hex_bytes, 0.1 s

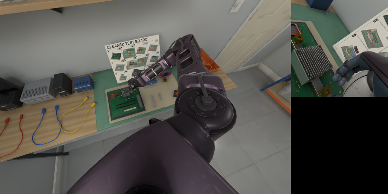R -96 619 409, 0 100 0, -68 0 74, 22, tips 13 22 104, 20 56 105, 5 56 105, -8 34 56, -18 33 50. Base. Head -42 62. Camera 702, 0 88 47, 100 0 0

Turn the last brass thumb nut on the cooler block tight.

8047FC80D7E98126D7BAC800800800800800800800800800800800800800800800800800800800800
